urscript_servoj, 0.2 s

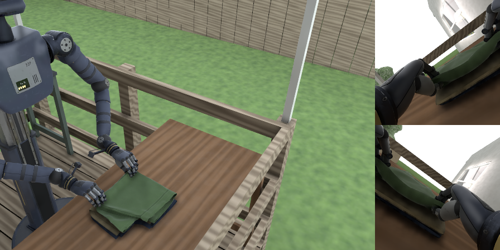R joints -1 12 -48 78 -92 -37 113, 477 -34 62, 65 12 -75, 75 9 66, 4, tips 18 40 123, 22 60 126, 4 59 125, -13 55 123, -28 54 109. L joints 6 35 -61 83 -85 -41 128, 480 158 62, 65 -13 -75, -74 12 -66, 3, tips 17 -40 123, 21 -59 126, 5 -58 125, -13 -54 122, -28 -54 109. Torso joints 880. Base. Camera 1322 -720 1224, -42 69 -59, 85 53 2
servoj([-0.0151, 0.2150, -0.8440, 1.3528, -1.6051, -0.6469, 1.9737]) # right
rq_move(244) # right
set_thumb([0.018, 0.040, 0.123]) # right
set_index([0.022, 0.060, 0.126]) # right
set_middle([0.004, 0.059, 0.125]) # right
set_ring([-0.013, 0.055, 0.123]) # right
set_little([-0.028, 0.054, 0.109]) # right
servoj([0.1067, 0.6030, -1.0596, 1.4505, -1.4784, -0.7240, 2.2256]) # left
rq_move(246) # left
set_thumb([0.017, -0.040, 0.123]) # left
set_index([0.021, -0.059, 0.126]) # left
set_middle([0.005, -0.058, 0.125]) # left
set_ring([-0.013, -0.054, 0.122]) # left
set_little([-0.028, -0.054, 0.109]) # left
set_torso([0.880])
set_base([0.000, 0.000, 0.0000])

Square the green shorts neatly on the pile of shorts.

servoj([-0.0212, 0.2170, -0.8540, 1.3448, -1.6213, -0.6598, 1.9957]) # right
rq_move(255) # right
set_thumb([0.018, 0.059, 0.115]) # right
set_index([0.021, 0.044, 0.120]) # right
set_middle([0.004, 0.053, 0.123]) # right
set_ring([-0.013, 0.053, 0.122]) # right
servoj([0.1002, 0.5973, -1.0714, 1.4289, -1.5202, -0.7452, 2.2706]) # left
rq_move(255) # left
set_thumb([0.018, -0.059, 0.115]) # left
set_index([0.020, -0.045, 0.121]) # left
set_middle([0.004, -0.053, 0.123]) # left
set_ring([-0.013, -0.053, 0.121]) # left
set_base([0.000, 0.000, -0.0001])
